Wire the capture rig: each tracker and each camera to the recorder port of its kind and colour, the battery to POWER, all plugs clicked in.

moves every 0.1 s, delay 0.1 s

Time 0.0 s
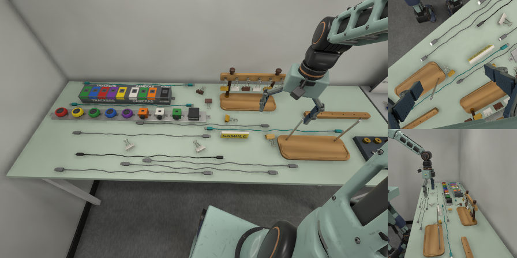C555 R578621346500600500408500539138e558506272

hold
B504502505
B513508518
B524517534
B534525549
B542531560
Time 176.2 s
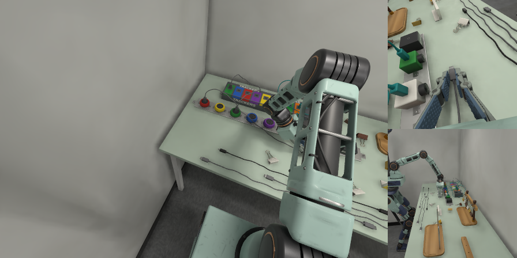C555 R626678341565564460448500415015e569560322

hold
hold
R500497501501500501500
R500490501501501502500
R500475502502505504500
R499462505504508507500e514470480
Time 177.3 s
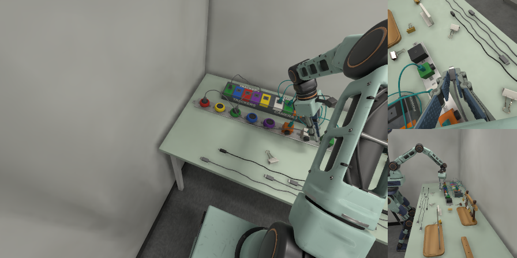C555 R624650347542581459430500428015e575541309

R485462522510513510500
R483466525510514509500
R483470526511513508500
R480473529512513508500
R479476529512513507500
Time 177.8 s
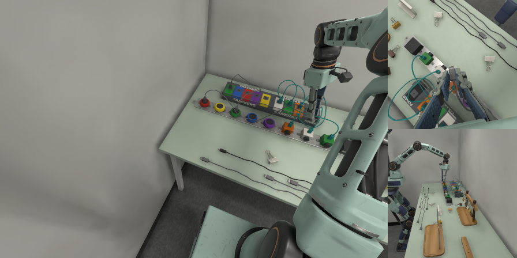C555 R617632359521593468416500446015e578535303

R478481531512513507500
R476484532513513506500
R476488531513513505500
R476490532513513505500
R475494532514513505500
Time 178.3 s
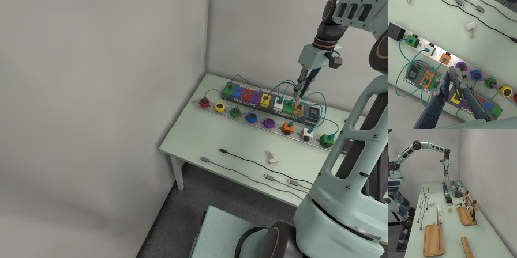C555 R603621378503599490405500470015e577534302

R475498532514513504500
R474502532514513503500
R474505532514513502500e494493496
R475508532515513501500
R477511531515513500500
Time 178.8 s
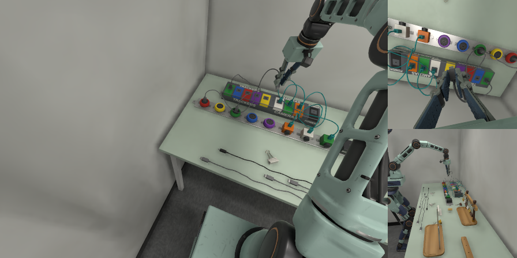C555 R590622395499599516400499495015e574531301

R477516531515513500500
R478520530514513499500
R479524528514513498500
R481528527514513498500
R484532524514513497500
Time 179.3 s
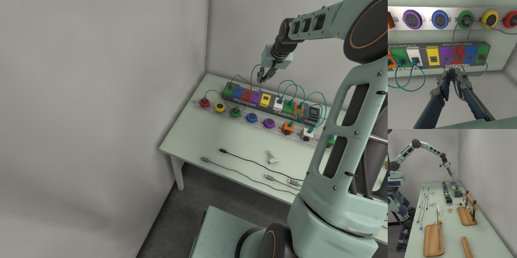C555 R578632412507591541402499519015e565529304

R488536522514512496500
R491537518513512495500
R494535514511510495500
R497528510508507496500
R500521507504504497500
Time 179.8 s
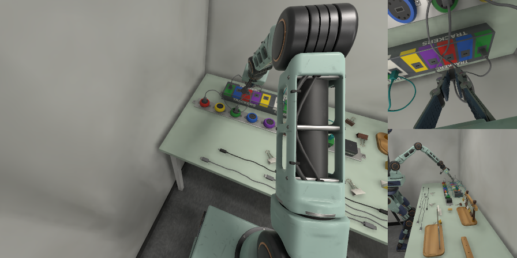C555 R572650422523579557408499539015e543537316

R501514505502502499500
R501507502
R501503500
hold
hold
hold
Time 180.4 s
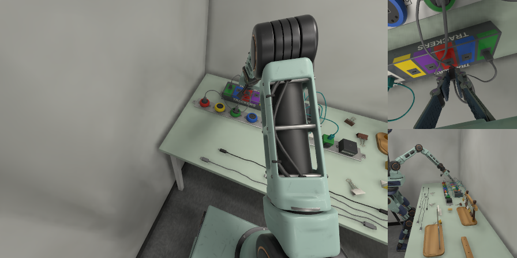C555 R572655424525577559409499541015e535544320

R501503499
R501505498499500499500
R502507498
R501508498
R501508499
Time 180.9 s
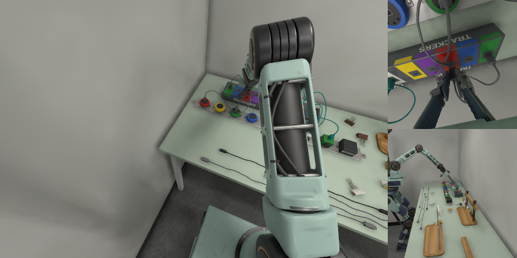C555 R573657423526577558409500541015e535545320

R500508499
R500506499
R500506499
R500506499
hold
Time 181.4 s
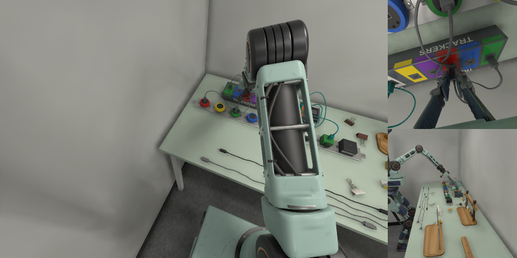C555 R573660423526577559409500541015e534546321

hold
R501508498
R501512498
R501517497497501500500
R501521495495501500500
R501523495494501501500
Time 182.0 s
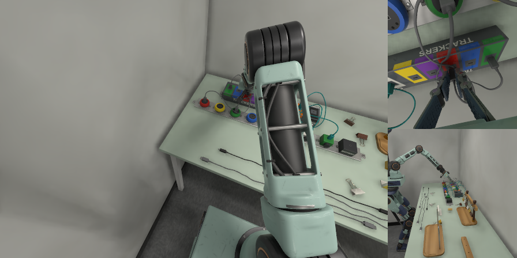C555 R573660424526576560409499541015e533547322

R502522494
R502517495
R501512496497500501500
R501508498498500500500
R501504499499500500500
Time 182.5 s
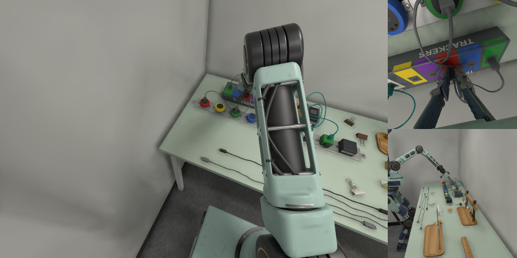C555 R573661424526576559409500541015e533548322

R501503499
hold
hold
R501501499
R500500500500500500515
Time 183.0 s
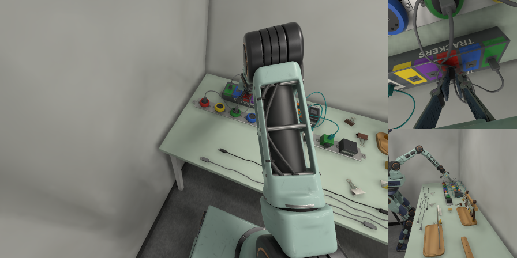C555 R573661423526576559409500541015e533548322

hold
R500499500
hold
hold
R499498499
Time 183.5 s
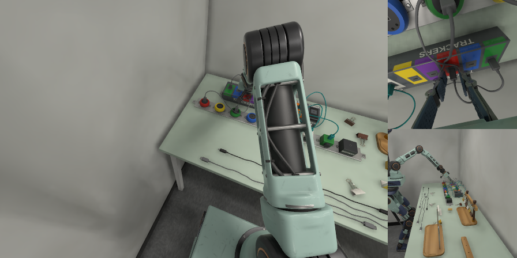C555 R573661423526576559409500541030e533547321

R498495496
R497487491
R495480488
R493472487498501500500
R492469487496503501503
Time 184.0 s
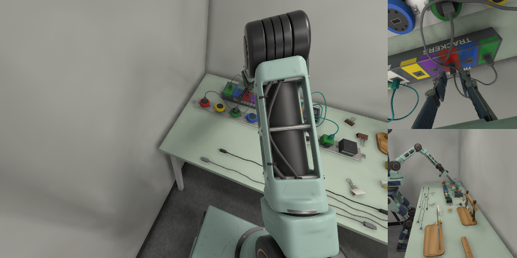C555 R572656420526576559409500541030e531542318

R492470486493507503500
R491475485490511505500
R489480483489513507500
R487484479488513508500
R487487477488513508500
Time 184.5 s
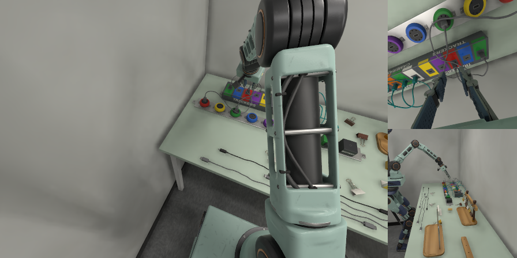C555 R566641410528587542417500556033e532531310

R487491478489513508503
R486493478489513509500
R488494477489513510503
R488495476490514511500
R488497476491513511500
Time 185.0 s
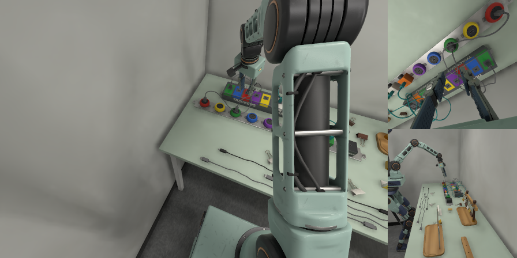C555 R559636398519597517433500574038e534528308

R488498476491513511500
R489499476492513511503
R489500477492513511500
R490500476493513512500
R489502476493513513500
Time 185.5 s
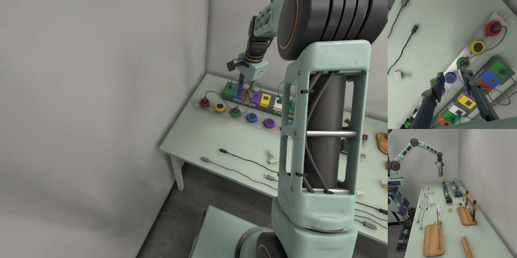C555 R553635386503600502451500587041e539527307

R490503475494513513500
R490504476495513513500
R490504476496513513504
R491505476496513513500
R491507475497513514505
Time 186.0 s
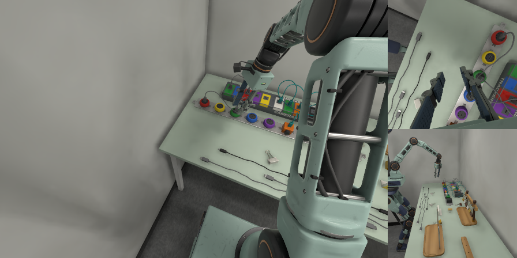C555 R547637372476597495477500597044e546523303

R491508475497513514500
R492509476498513514500
R492511477499512514500
R492513475499512514500
R493514477500513513500
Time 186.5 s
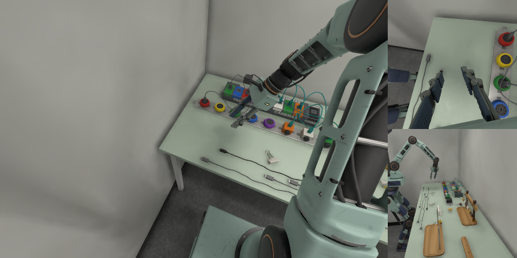C555 R542642358451587501501500600046e555520298

R493516478501513513500
R494519479502513514500e532508496
R495522479502513514500
R496524482503513513500
R496525485504513513500
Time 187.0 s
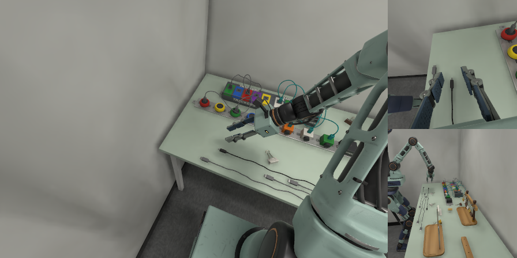C555 R538651348434574516523500597046e570523295

R498527488504512512500
R500526491504510510500
R499520495503506506500
R499512498501503503500
R500506499
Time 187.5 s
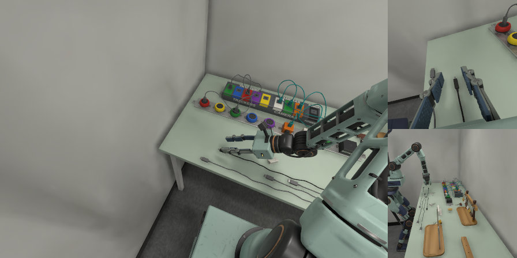C555 R537664342426558534542500591046e589538297

hold
hold
hold
R500503500500499500487
R500506501500499500474
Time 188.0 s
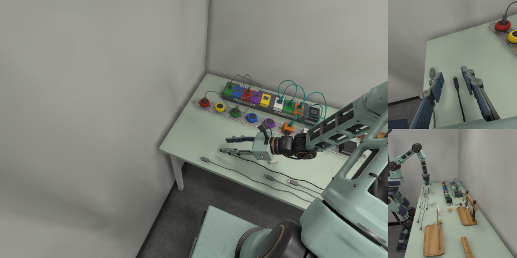C555 R537666342426558535543500590046e591540297

R499510501
R499514501
R499516501
R500517501
R500516500
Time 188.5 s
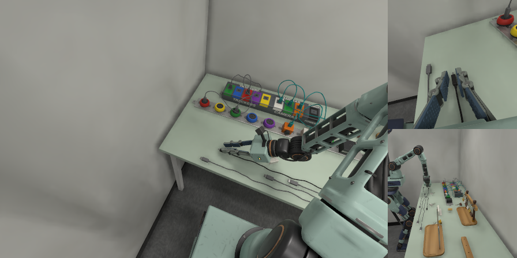C555 R536673342426557534542500591020e593546300

R500514500
R501509500
R500505500
R500502500
R500501500500499500500
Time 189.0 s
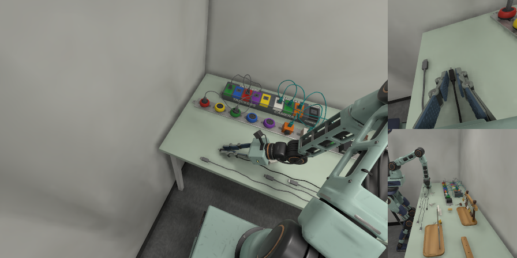C555 R536678342426557534542500591020e595552302

hold
R500501500500500499490
R500501500500500499490
R500501500500500500482
R500501501
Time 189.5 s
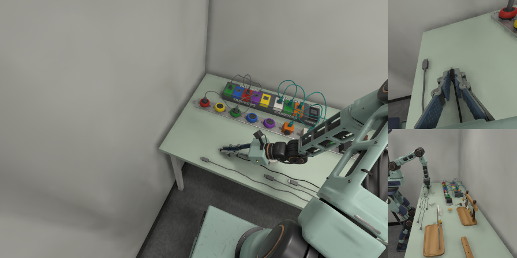C555 R537678342426558534541500591012e595552302

hold
hold
hold
hold
R500496501500500499500
R500488501499499498500
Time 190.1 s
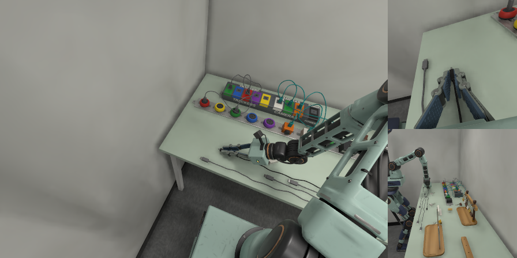C555 R537678342425557534541500591011e595552302

R499472502499496497500
R498459503498494495500
R498451504497493494500
R497447505497491493500
R497446507497490492500
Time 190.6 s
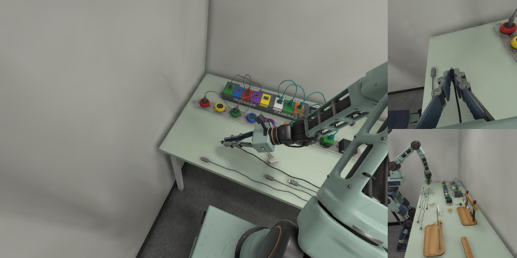C555 R536659344429565525533500594011e583533298

R497446509497491491500
R497447510498491492500
R498448511499491492500
R498448512498491492500
R499447514498490491500
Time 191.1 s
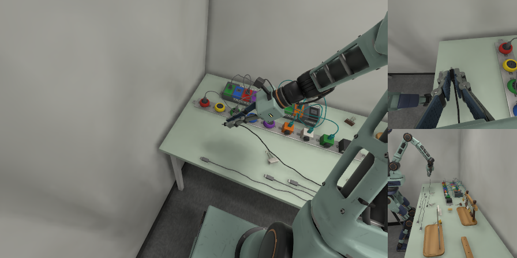C555 R535629349437577511517499599011e561513285

R502449514499490492500
R505450515500491492500
R511451516500491492500
R517453516500491491500
R527457515500491491500
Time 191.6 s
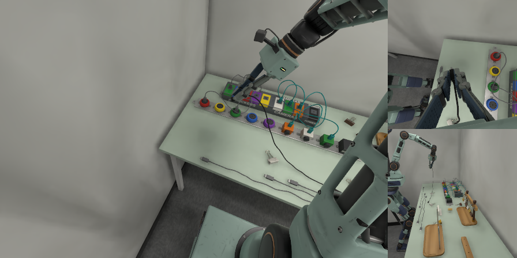C555 R539602357450587500499500600011e552508278

R535463513501490491500
R543472510501489491500
R548481506501489490500
R552488502502490490500
R555494499503490490500
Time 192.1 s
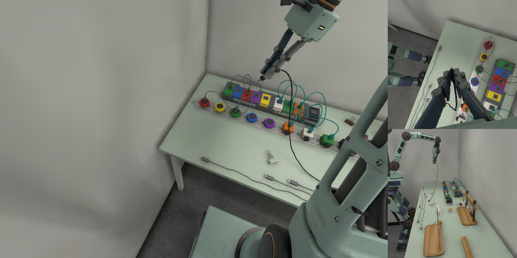C555 R560585362468594494480500598011e554510283

R557499497503489490500
R556503495503489489500
R554506494504490489500
R554508492505490490500
R554511491505489490500
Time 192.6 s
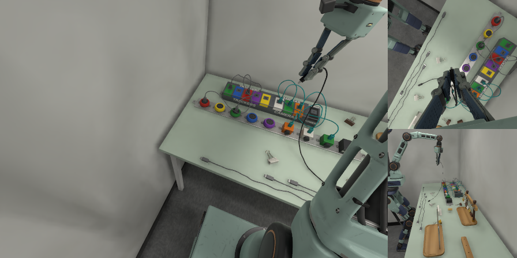C555 R590585359487599495462500592011e559512284

R554513490505489490500
R551515489505490490500
R551518489506490490500
R550520489507490491500
R549522488507490491500
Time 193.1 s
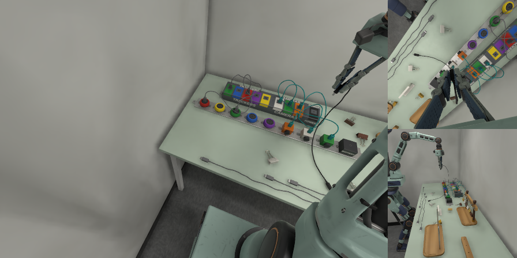C555 R618594353505600504444499583011e564511280

R548524488507490491500
R546526489507490492500
R544529490507490492500
R544532490507490492500
R542534490508490493500
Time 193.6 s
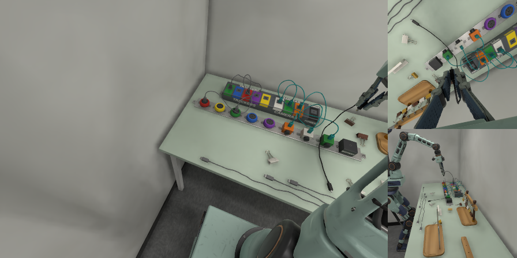C555 R641606347516597517430499572011e571512276

R539537491508490494500
R536540491509491493500
R533542493509491494500
R529544495509491494500
R525546497508491495500
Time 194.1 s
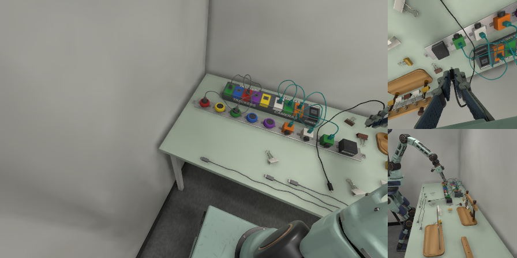C555 R664629341523590536417499556011e586518271

R520546498508491496500
R516542500508492496500
R510534501507495497500
R505527502505496498500
R503522503503497499500
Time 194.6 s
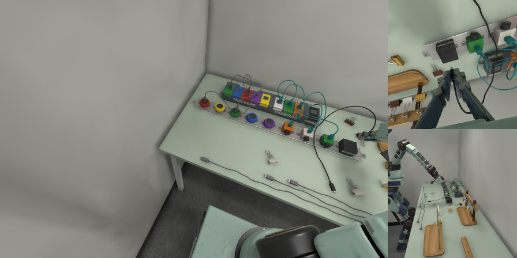C555 R672651340524583550410499544011e607533261

R503518502
R501512502501499500500
R500506501
R500503500
hold
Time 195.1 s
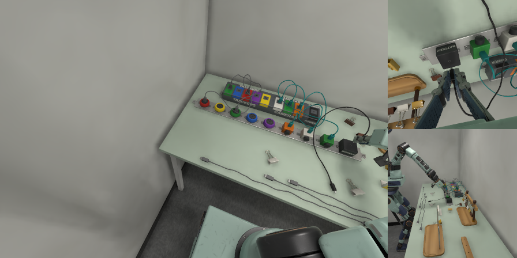C555 R674658341523582552409499541011e613540258

hold
hold
hold
hold
R499503499
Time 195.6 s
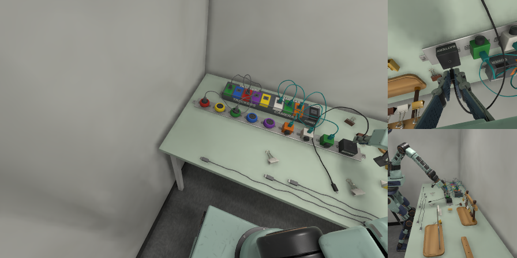C555 R674658341523582552409499541011e614540258

R499506498501500500500
R499508498
R500509497
R499509498
R499508499
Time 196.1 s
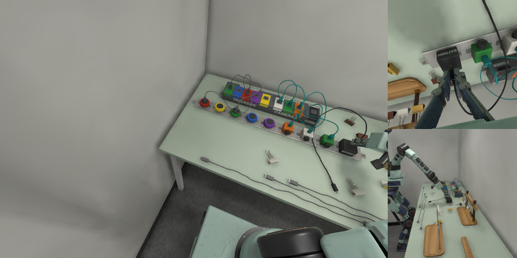C555 R673662340523582553409499541011e615543256

R499506500
R499505500
hold
hold
R499504500
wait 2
R499506500
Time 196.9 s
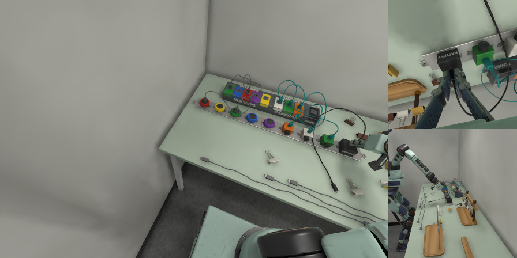C555 R673663340524581553409499542011e616544255

R498509499
R497513499498500501500
R496517499497500502500
R496518499496499503500
R495517498497499504500
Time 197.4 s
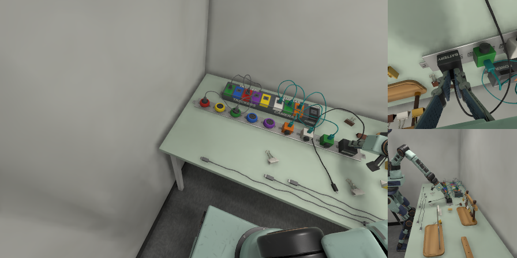C555 R673665340525581553409500542011e617545256

R496514499
R497510499498500503500
R498506499499500502500
R499503500499500501500
hold
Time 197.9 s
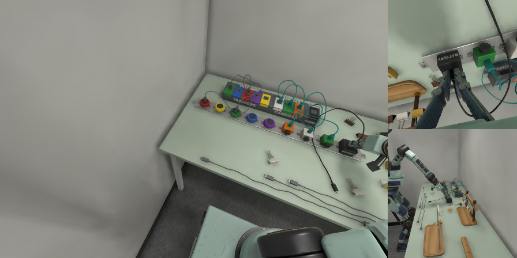C555 R673665340524581553409499542011e617545256

hold
R500501500500500500500
R500499500500500500515
hold
R500499501500500500500
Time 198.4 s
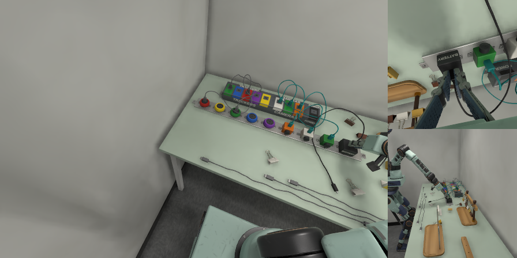C555 R673665340524581553409500542011e617545256

hold
R500499500
R499497498
R498494496
R497488493
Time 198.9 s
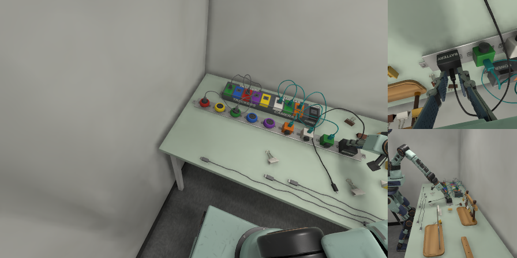C555 R673664340524581553409500542026e616544255

R496480490500500500503
R495472488499499501503
R494469489496498502504
R496469491491497504500
R495471493487495505500
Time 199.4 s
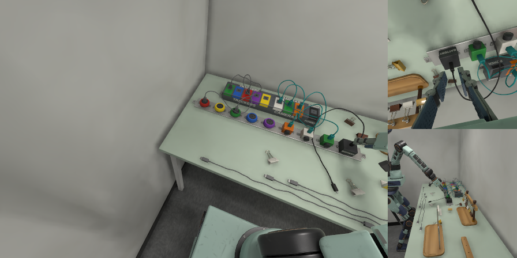C555 R671652335523583551409500541030e610534253

R493474492485494506500
R491478488484494506505
R489482485483494505500
R487485484482493505500
R486489483482493505500
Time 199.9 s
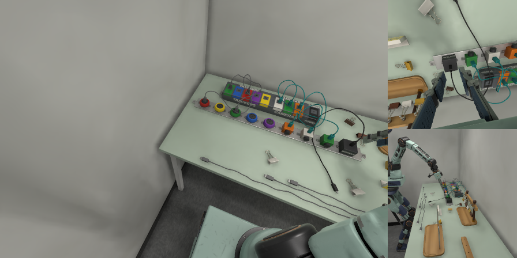C555 R666639329509595529405500531035e599526265

R486493482482494505504
R485497481483494504500
R484500482482493503500
R484503482482493503500
R485506483482494503504
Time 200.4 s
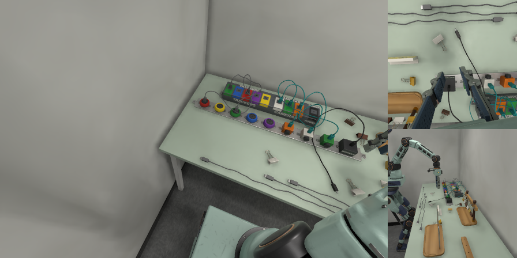C555 R658635319500600498402500519039e595526274

R485509483482494502500
R485511485482493502500
R486514486482493502500
R487517486482494501500
R488519488482494500500
